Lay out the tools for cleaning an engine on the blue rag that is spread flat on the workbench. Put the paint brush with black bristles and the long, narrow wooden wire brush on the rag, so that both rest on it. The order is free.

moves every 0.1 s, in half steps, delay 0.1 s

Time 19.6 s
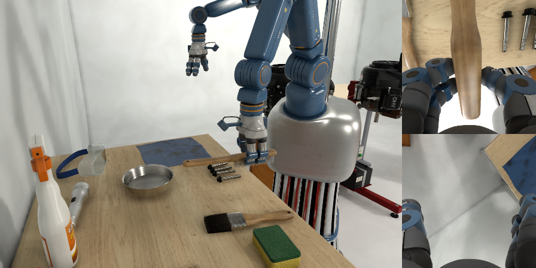C521 R496545572500600500457500410115t500428616i515570617m485570617e570475585 L526583436500600500475500597024t500523615i515477617m485477617e560467467

L433496588500514500500
L434500590500514500500
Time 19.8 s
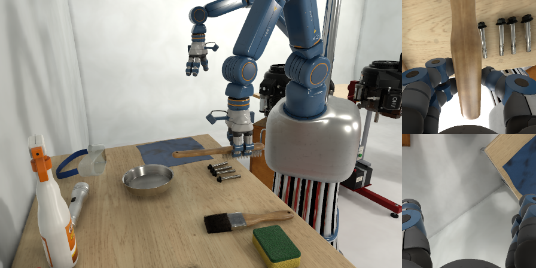C521 R496545572500600500457500410115t500428616i515570617m485570617e570475585 L518582446500600500481500598024t500523615i515477617m485477617e558467469

L434502590500514500500e469508510
L433502588502514500500e465512511
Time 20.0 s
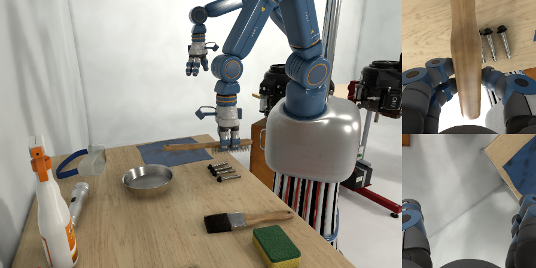C521 R496545572500600500457500410115t500428616i515570617m485570617e571475585 L511583456500600500486500599024t500523615i515477617m485477617e555467471

L435504586502514502500e460514516
L434504590500516502500e455516522
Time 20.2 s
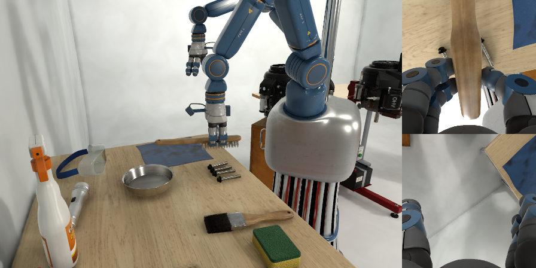C521 R496545572500600500457500410115t500428616i515570617m485570617e570475585 L504583465500600500491500600024t500523615i515477617m485477617e551469473

L433506588500514500500
L439520583500514500500
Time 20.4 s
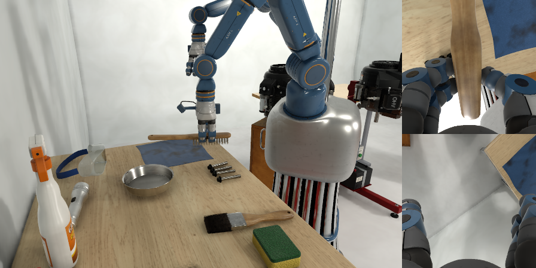C521 R496545572500600500457500410115t500428616i515570617m485570617e570475585 L496584475500600500497500600024t500523615i515477617m485477617e545471475

L444536574500514502500
L457552556500510502500
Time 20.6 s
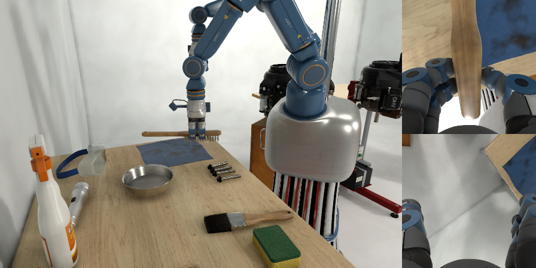C521 R496545572500600500457500410115t500428616i515570617m485570617e570475585 L490587484500600500503500600024t500523615i515477617m485477617e538475479

R502498500 L475562536500508500500
L488560518
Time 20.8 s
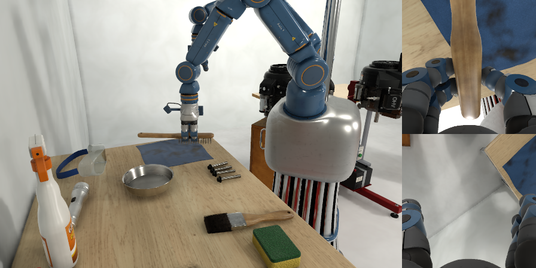C521 R496545572500600500457500410115t500428616i515570617m485570617e571475585 L486593490500600500506500600024t500523615i515477617m485477617e532480481

L495550507
L498538502
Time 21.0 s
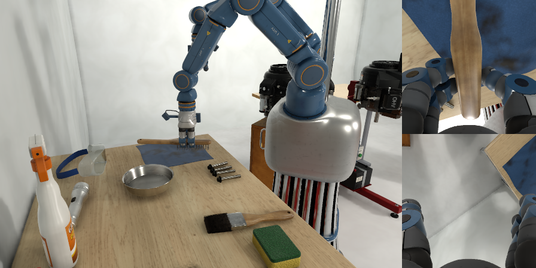C521 R496545572500600500457500410115t500428616i515570617m485570617e571475585 L485600491501600500507500600024t500523615i515477617m485477617e528483482

L500526500
L502512498
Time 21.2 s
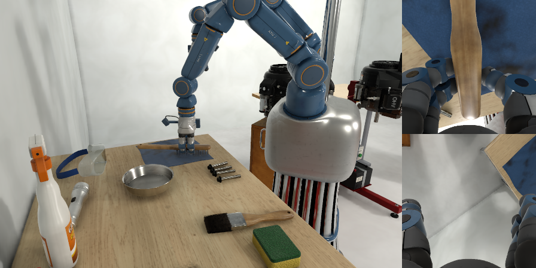C521 R496545572500600500457500410115t500428616i515570617m485570617e571475585 L484604491501600500507500600024t500523615i515477617m485477617e526485483

hold
hold
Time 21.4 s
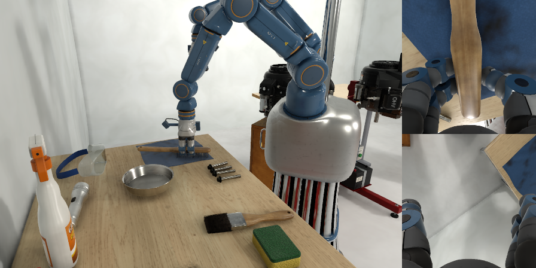C521 R496545572500600500457500410115t500428616i515570617m485570617e571475585 L484605491500600500507500600024t500523615i515477617m485477617e526485483

L502500500
hold
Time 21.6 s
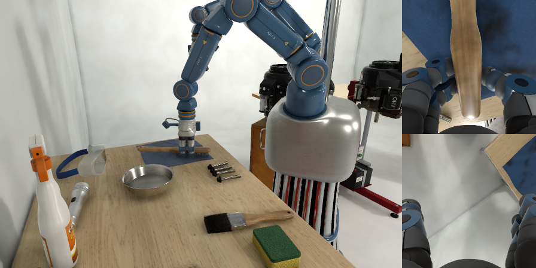C521 R496545572500600500457500410115t500428616i515570617m485570617e571475585 L484605491500600500507500600024t500523615i515477617m485477617e526485483

hold
Lt500494497i500506497m500506497
Lt500500499i500501500m500501500
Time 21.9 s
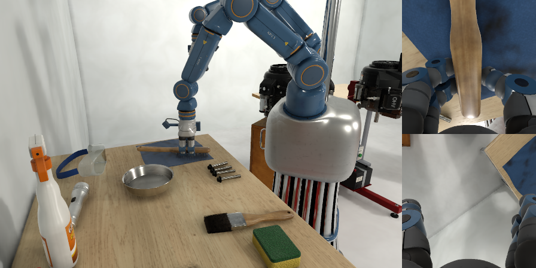C521 R496545572500600500457500410115t500428616i515570617m485570617e571475585 L484605491500600500507500600024t500523615i515477617m485477617e526485483

Lt500501500i500499500m500499500
Lt500501500i500498500m500498500
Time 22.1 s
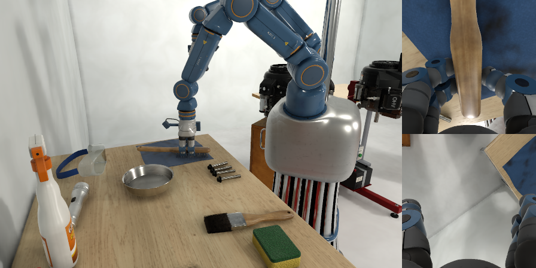C521 R496545572500600500457500410115t500428616i515570617m485570617e571475585 L484605491500600500507500600026t500525615i515476617m485476617e526485483

Lt500501500i500497500m500497500
Lt500502500i500497500m500497500
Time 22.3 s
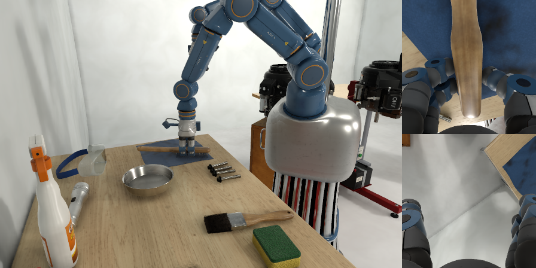C521 R496545572500600500457500410115t500428616i515570617m485570617e571475585 L484605491500600500507500600028t500526615i515475617m485475617e526485483

Lt500506500i500495500m500495500
hold
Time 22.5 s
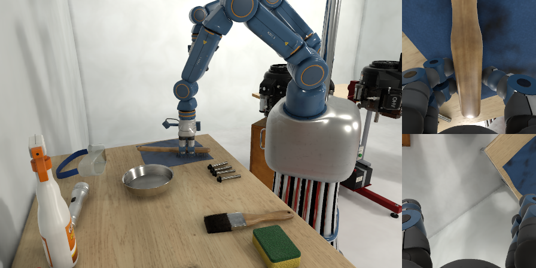C521 R496545572500600500457500410115t500428616i515570617m485570617e571475585 L484605491500600500507500600031t500527615i515474617m485474617e526485483

hold
hold
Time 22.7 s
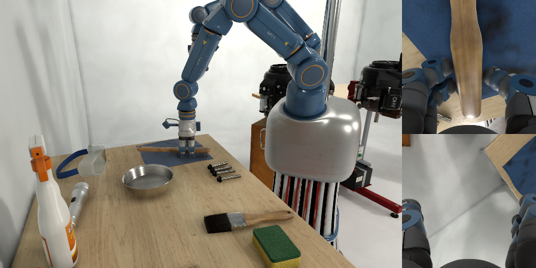C521 R496545572500600500457500410115t500428616i515570617m485570617e571475585 L484605491500600500507500600037t500530615i515471617m485471617e526485483

hold
hold
L500474500t500504500i500496500m500496500
